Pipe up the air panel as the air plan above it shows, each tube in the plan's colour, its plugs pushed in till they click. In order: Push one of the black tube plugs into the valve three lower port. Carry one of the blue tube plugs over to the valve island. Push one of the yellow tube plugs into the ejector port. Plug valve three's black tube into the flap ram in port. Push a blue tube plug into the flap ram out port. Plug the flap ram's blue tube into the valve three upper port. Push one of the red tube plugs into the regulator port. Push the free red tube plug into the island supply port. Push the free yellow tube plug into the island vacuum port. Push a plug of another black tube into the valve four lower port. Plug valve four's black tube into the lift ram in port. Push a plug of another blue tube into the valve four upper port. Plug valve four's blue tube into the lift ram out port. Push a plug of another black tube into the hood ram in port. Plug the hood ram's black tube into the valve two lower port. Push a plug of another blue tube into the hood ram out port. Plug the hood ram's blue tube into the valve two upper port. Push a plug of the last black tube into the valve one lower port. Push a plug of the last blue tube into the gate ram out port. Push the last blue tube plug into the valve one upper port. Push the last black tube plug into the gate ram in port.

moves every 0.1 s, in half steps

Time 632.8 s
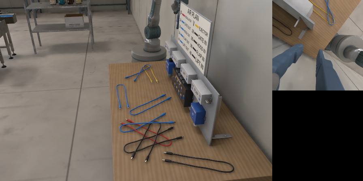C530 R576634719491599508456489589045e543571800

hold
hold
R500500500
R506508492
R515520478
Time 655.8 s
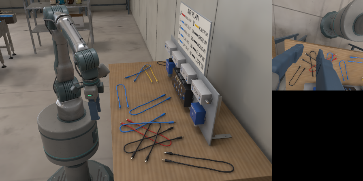C530 R456654476505599510496491599044e402568547

R624482558506494492500
R623482556506494492500
R623480556505496490500
R624480558503496492500
R623480556503496492500
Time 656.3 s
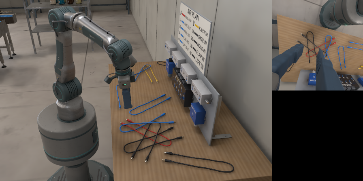C530 R490650491509599513491488599044e411569543

R619482554505496493500
R606484550
R595486543503498494500
R579488537
R561492529
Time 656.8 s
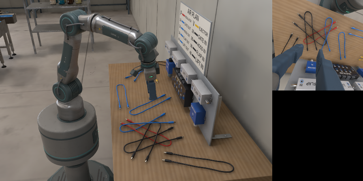C530 R515646503511598515489486598044e425572539

R541496519
R525498513
R512498508
R504498504
R500498503
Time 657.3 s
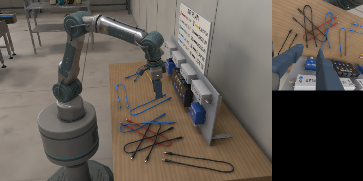C530 R521647505512598516489486598044e429574538

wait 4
R496496501
hold
hold
hold
R510512499
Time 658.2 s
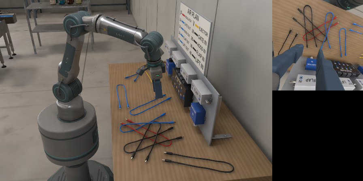C530 R521647505512598516489486598044e429574538

R523528496
R539554492503496503500
R552576489507492505500
R562596488514486509500
R564604488518480514500
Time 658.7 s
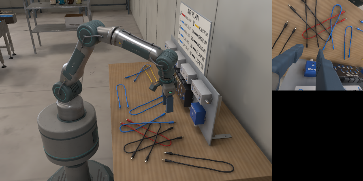C530 R534666502504597524482477596044e445582530

R562608488519476515500
R554608489519476515500
R543602491515482514500
R532592493511486509500
R517574498506492503500
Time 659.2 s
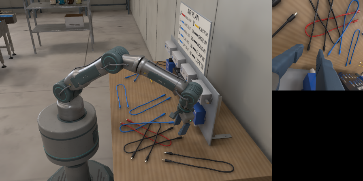C530 R547694499487592537469461587044e471610517

R508560500
R503540500
R500526500
R499512501
R499504501
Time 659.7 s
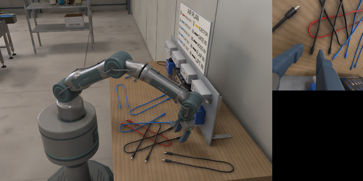C530 R548703499487592537469461587044e475615516

R499498501
hold
hold
R491506502500500500467
R489514502
R489518502
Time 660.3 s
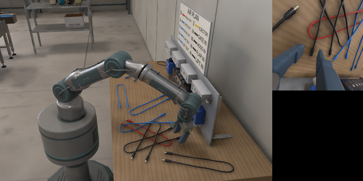C530 R547705499487592537469461587036e474615516

R491518502
R493514501
R497510500
R499508501
R499506501
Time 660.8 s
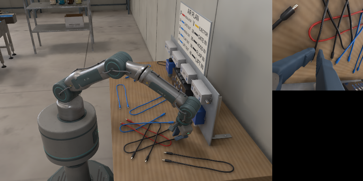C530 R546709499487592537469461587011e475616515

R499502501
hold
hold
R497498503
R497504503500502500500
R497508503
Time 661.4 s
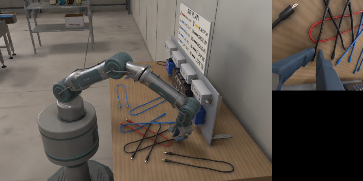C530 R546711499487592537469461587011e475616515

R499510501
R499510501
R497510503
R497510503
R499510501
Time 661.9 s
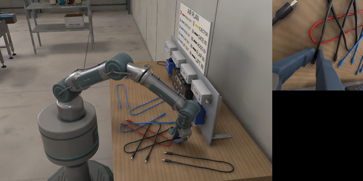C530 R546714499487592537470461587011e475617515

R499512501
hold
R499510501
hold
R499508501
hold
R499508501499500501495
hold
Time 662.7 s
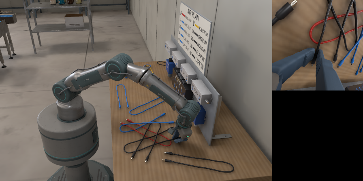C530 R546714499487592537470461587011e476618514

R499508501500500500500
hold
hold
hold
R499504501
R499494501
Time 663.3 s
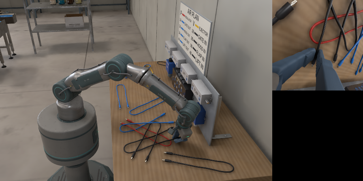C530 R546714499487592537470460587009e476618514

R499484501
R497468503
R497462503
R497468503
R499480501
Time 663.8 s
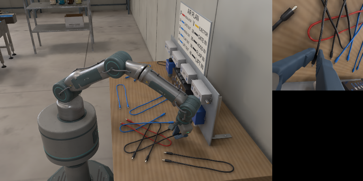C530 R546707499487592537470461587009e474615515

R499488501
hold
hold
hold
R496478501
R492458497
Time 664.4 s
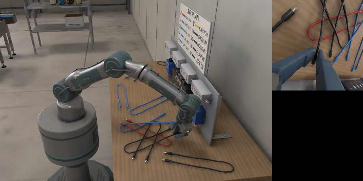C530 R546705499487592537470461587009e474614515

R481436488
R470424476499500499500
R459418467499500493500
R455420462499500490500
R453424459498502483500
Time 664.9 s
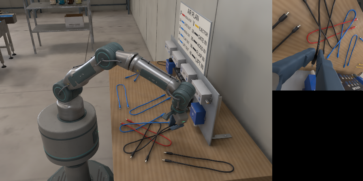C530 R538686491492593536468463587009e464603515

R451428458497502479500
R453426459497502476500
R455424459497500476500
R459420464497500476500
R463416468499500474500
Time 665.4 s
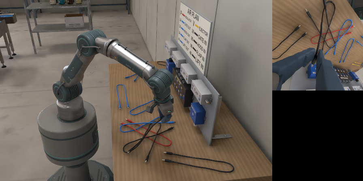C530 R526666480513593534462473588009e445588516

R467410473499500474500
R471408477499500474500
R477404483499498474500
R481402488500498473500
R486400494500498473500
